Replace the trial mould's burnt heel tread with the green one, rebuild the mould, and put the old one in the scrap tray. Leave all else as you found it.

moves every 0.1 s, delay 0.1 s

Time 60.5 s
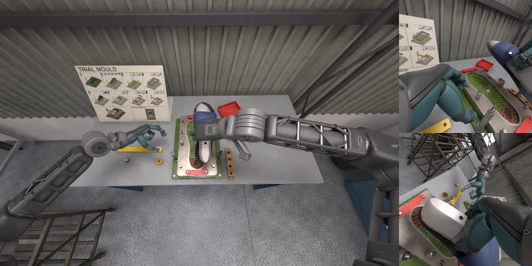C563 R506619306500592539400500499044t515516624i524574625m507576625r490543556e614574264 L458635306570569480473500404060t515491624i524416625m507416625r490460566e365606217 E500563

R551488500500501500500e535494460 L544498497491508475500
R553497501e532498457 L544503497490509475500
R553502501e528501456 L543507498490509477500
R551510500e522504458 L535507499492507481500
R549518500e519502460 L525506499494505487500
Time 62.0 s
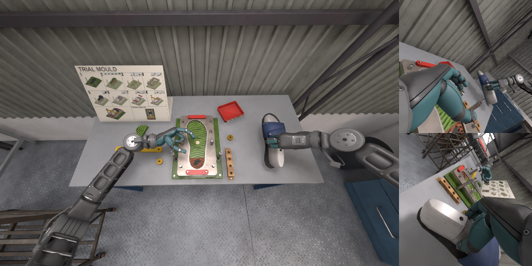C563 R587642306500592539400499501044t514517624i524574625m507577626r490543556e642572210 L487635304588517455454500411060t515491624i524416625m507416625r490460566e391633224 E500563

R512510500
R504512500
R500512501499500499500
R500510502498500499500
R500509503497500500500
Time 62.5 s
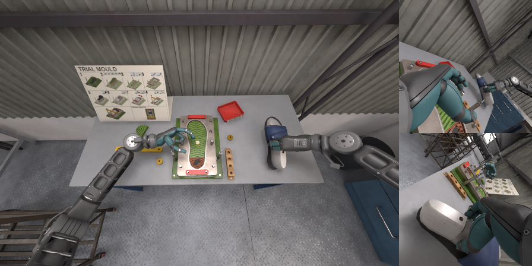C563 R592649306500592538400500501044t514517624i524574625m507577626r490543556e642573211 L487635304588517455454500411060t515491624i524416625m507416625r490460566e391633224 E500563

R500509504495500500500t504542485
R500511508490500500500
R501512512485500500500
R500513514482500500500e490509538
R500512513482500499500
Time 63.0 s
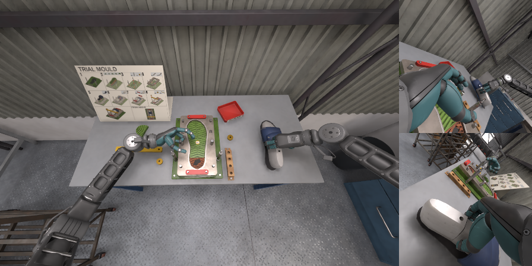C563 R592658310500599517400500501044t514517624i524574625m507577626r490543556e638578226 L487635304588517455454500411060t515491624i524416625m507416625r490460566e391633224 E500563

R500509509487500499500
R500506505492501499500
R501503504
R501500506
R501498506501501500500
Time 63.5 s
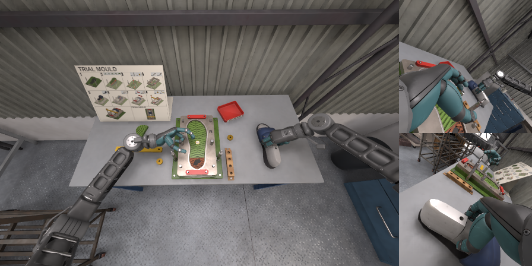C563 R592662313501600503400501502044t514517624i524574625m507577626r490543556e635580235 L487635304588517455454500411060t515491624i524416625m507416625r490460566e391633224 E500563

R501497506502501500500
R500498503
R500500502
hold
Rt505542485
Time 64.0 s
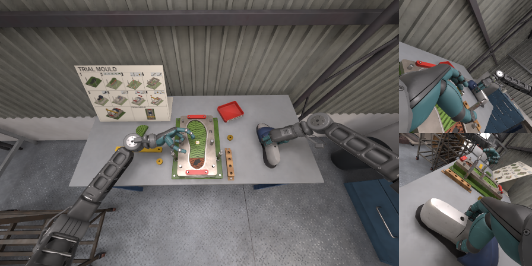C563 R592663315501600504400501502044t514517624i524574625m507577626r490543556e634581236 L487635304588517455454500411060t515491624i524416625m507416625r490460566e391633224 E500563

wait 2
R500500500t502522496i499489498m499489498
Rt499500500i500499500m500499500
Rt500498500i500502500m500502500
Rt500497500i500504500m500504500
Rt500491499i500511499m500510499r500499502
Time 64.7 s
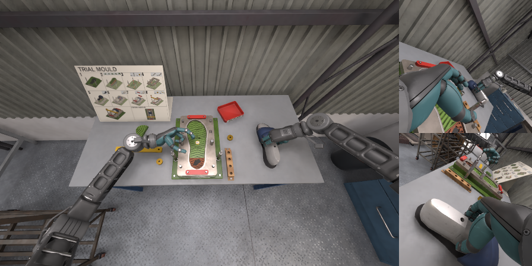C563 R592663315501600504400501502047t514514625i524575626m507578626r490543556e634581236 L487635304588517455454500411060t515491624i524416625m507416625r490460566e391633224 E500563

Rt501488499i500514499m500513499r500498506
Rt501492500i500509500m500507500r500497507
Rt501498500m500501500r500498506
Rt500502500r500499504
Rr500500503
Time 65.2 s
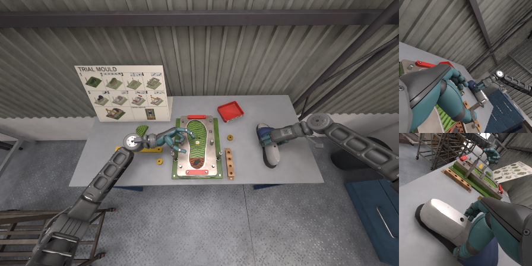C563 R592663315501600504400501502070t515504624i524588625m507589626r490540563e634581235 L487635304588517455454500411060t515491624i524416625m507416625r490460566e391634224 E500563

hold
Rt500501500
R500495500
R500488500
R498479500499501500500
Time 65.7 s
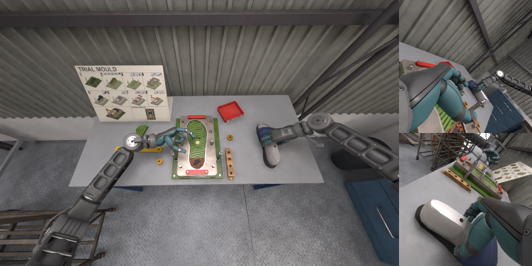C563 R592661315501600504400501502067t515506624i524588625m507587625r490540566e635580235 L487635304588517455454500411060t515491624i524416625m507416625r490460566e391634224 E500563

R495471500497502501500
R482471500491506501500t501506501i499498500m499498500
R464477499483512502500t501519499i499491500m499491499r500500498e493494517
R452483499478516503500t501509500i499496500m500496499r499500500e489496524
R449486498476518505500t501521497i499488499m500489498r500500498e487500525
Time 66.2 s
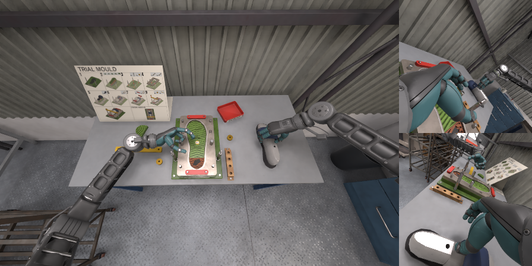C563 R580648314498599486401500515051t515516624i523583626m506582625r490540565e634577237 L487635304588517455454500411060t515491624i524416625m507416625r490460566e390634224 E500563

R449488497476519507500t499490501i500502500m500503501r500500502e488504520
R450489496476519508500t499489501m500504501e488504519
R450490496477518510500t499485501
R450489496478518512500
R451489495479518513500
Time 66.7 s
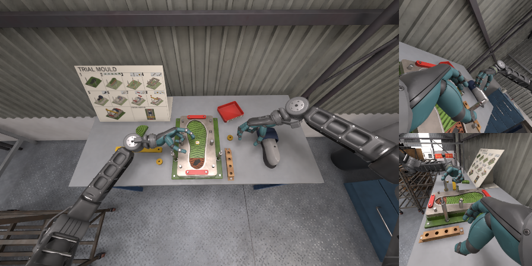C563 R552641310473582449412500548058t515510625i523583626m506584625r490540566e627579248 L487635304588517455454500411060t515491624i524416625m507416625r490460566e391634224 E500563

R451490495480518515500e495510504
R451491494481519516500e496515501
R451491494482519517500e497527495
R451495493484518518500e496537491
R450503492485518519500e492545488
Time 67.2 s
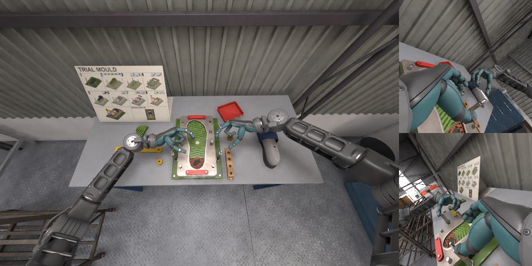C563 R523634307434547441433500575060t515510624i523584626m506584625r490540566e624588250 L487635304588517455454500411060t515491624i524416625m507416625r490460566e391633224 E500563

R457507493487516518500e489546486
R468507494491513514500e489539486
R481505497495508509500e492526489
R493502499e496512495
hold
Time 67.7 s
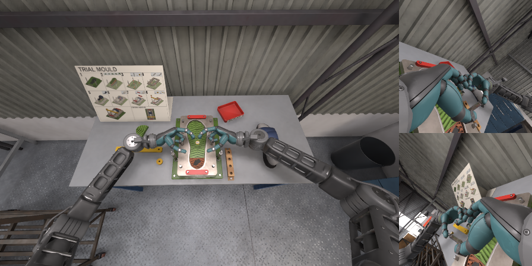C563 R505636305414517452451500587060t515509624i523584626m506585625r490540566e619608244 L487635304588517455454500411060t515491624i524416625m507416625r490460566e391634224 E500563

hold
hold
Lt504498501i500497500
Lt529483499i501484498m500488502r500501507
Lt550459487i502460488m499464498r498492533
Lt551437469i502454480m498449491r495451553
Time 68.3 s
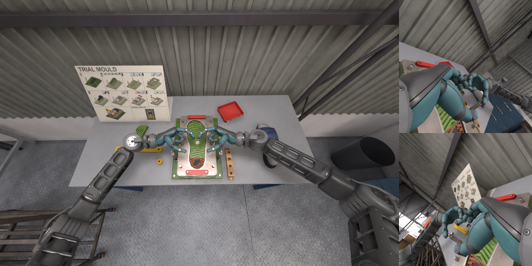C563 R505636305414518452452500587060t515509624i523584626m506585625r490540566e619609244 L487635304588517455454500411060t523488625i524411625m507413626r490460567e391634224 E500563

Lt523428456i502461477m498451482r492406533
Lt491440460i501479483m498470483r492404499
Lt484465476i501489489m499486489r498438477
Lt494489490i500498498m500496496
Lt498499500i499516510m500508505r501498498
